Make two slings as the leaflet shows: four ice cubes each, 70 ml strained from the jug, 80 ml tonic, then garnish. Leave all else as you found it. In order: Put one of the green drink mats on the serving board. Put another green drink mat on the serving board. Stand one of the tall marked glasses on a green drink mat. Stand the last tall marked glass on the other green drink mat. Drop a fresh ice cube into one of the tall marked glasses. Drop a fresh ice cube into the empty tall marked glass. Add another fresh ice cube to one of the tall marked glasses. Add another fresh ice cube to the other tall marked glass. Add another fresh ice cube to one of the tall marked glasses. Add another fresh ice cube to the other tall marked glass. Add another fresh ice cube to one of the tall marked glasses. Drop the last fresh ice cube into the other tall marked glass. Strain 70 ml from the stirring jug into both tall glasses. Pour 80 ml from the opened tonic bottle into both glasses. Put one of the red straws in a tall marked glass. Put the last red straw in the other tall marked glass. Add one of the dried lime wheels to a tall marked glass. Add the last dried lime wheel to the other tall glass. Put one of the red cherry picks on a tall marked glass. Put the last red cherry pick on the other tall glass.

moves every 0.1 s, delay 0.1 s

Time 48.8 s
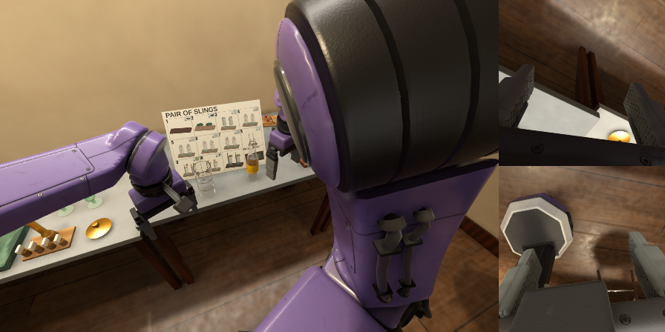C544 R526596347500600500575500566094e518507271 L457603308500600500425500434094e414535236 E459543

hold
R500497500 L500497500
R500491500e500491500 L500491500e500491500
R500482500e500482500 L500482500e500482500
R500473500e500475499 L500473500e500474500
R500469499e501473498 L500469499e501472499
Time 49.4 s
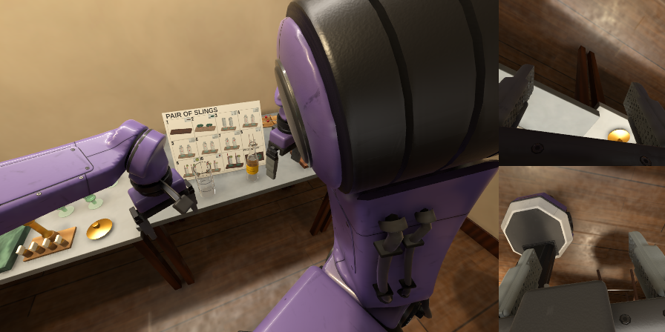C544 R526595347500600500575500566094e518507270 L457602308500600500425500434094e414535236 E459543

R500469499e501474498 L500470499e501472499
R500473499e500474499 L500473500e500474500
R500474500e500474500 L500474500e500474500
R500477501e500474502 L500477500e500475501
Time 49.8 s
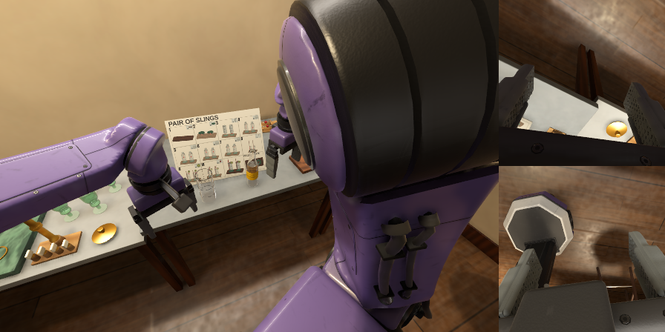C544 R526594347500600500575500566094e518507270 L457601308500600500425500434094e414535236 E459543

R500483500e499477503 L500483500e499479501
R500491500
hold
hold
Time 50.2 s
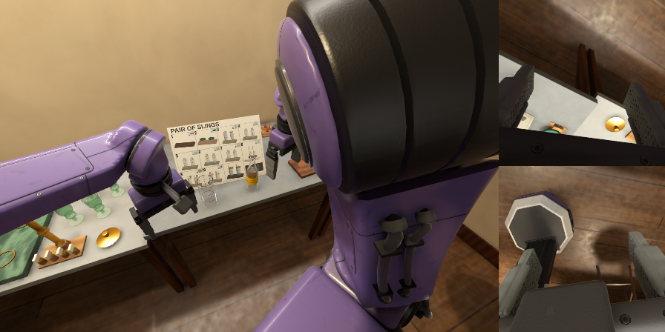C544 R526596347500600500575500566094e518507271 L457602308500600500425500434094e414535237 E459543

L500499500
hold
hold
L495499497499496499500
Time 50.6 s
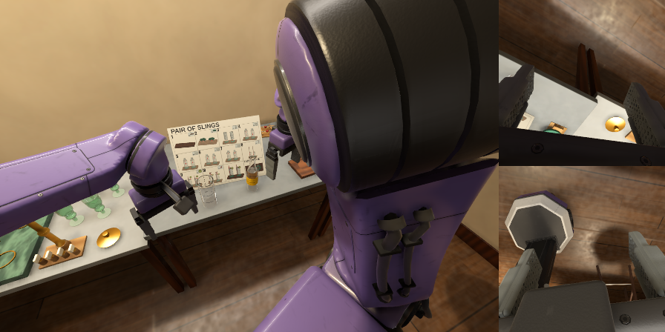C544 R526596347500600500575500566094e518507270 L457603308500600500425500434094e414535236 E459543

L488499494499491497500
L475499488497482494500
L465499483496474491500
L456499479494468489500
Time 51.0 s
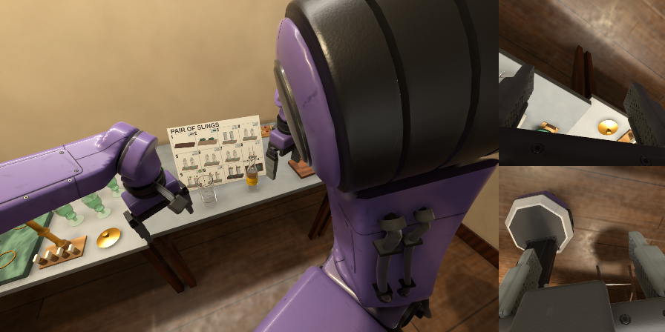C544 R526596347500600500575500566094e518507270 L452602305504600499434502425094e407536232 E459543

L453499478494465488500
L451499478494463488500
L452499478495463488500
L452498479496463487500
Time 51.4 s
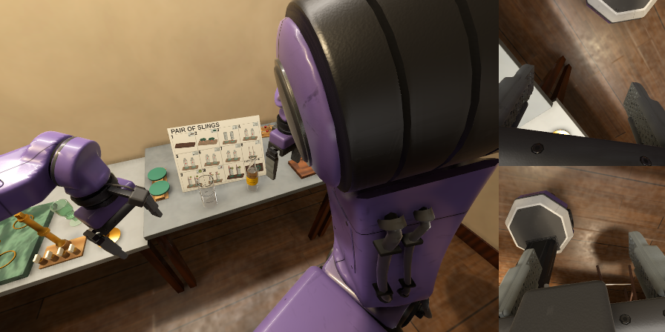C544 R526596347500600500575500566094e518507271 L438602299518598497466503406094e399539223 E459543

L451498480498463487500
L451498480500463486500
L450498481502463487500
L450498482503464487500
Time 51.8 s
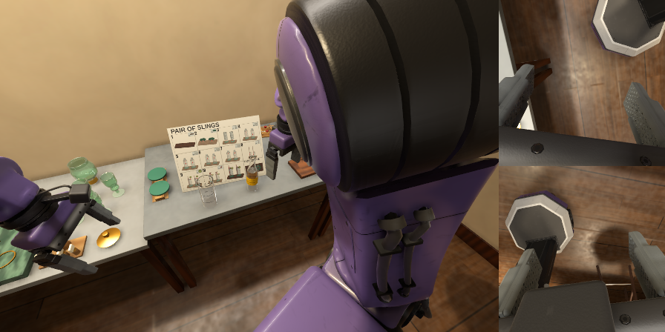C544 R526596347500600500575500566094e518507271 L419601291534594508516503401094e386547201 E459543

L450498482504464487500
L449498483505463488500
L448498483507463489500
L447498483509463490500
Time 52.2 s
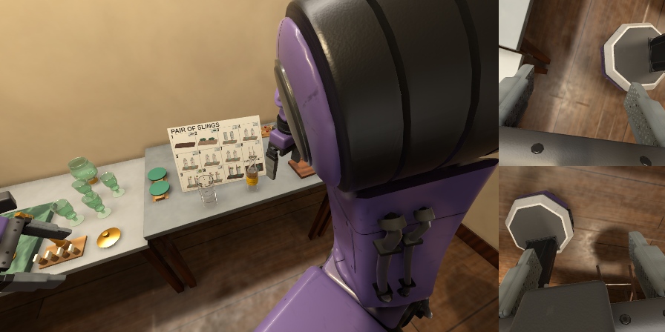C544 R526596347500600500575500566094e518507271 L404601286540588527552502414094e383552187 E459543

L446497483510463492500
L445497483511463493500
L445497483511464493500
L448500484512464494500
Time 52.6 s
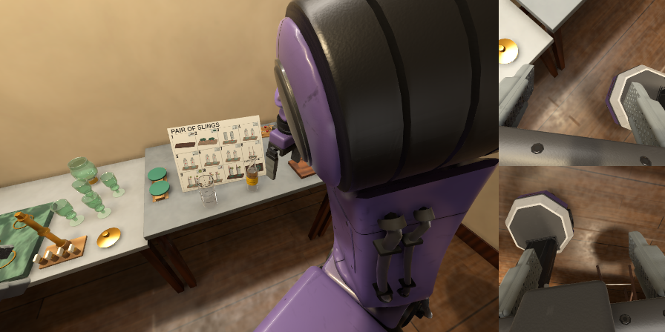C544 R526596347500600500575500566094e518507271 L383600279529578555587503450094e385562165 E459543

L453504486511466495500
L463509490510469496500
L474512493509475497500
L485513497507482498500
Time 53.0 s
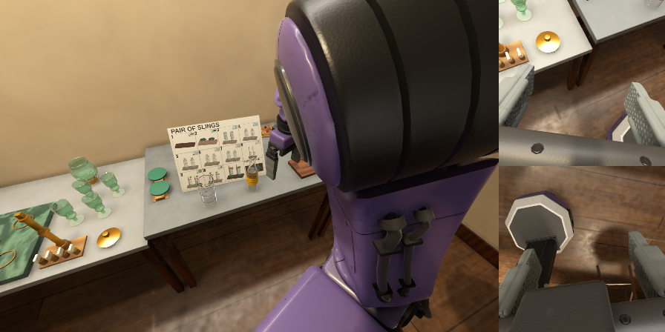C544 R526596347500600500575500566094e518507271 L369601275511569571599501484094e388568156 E459543

L493511499504488499500
L498507500502493500500
hold
hold
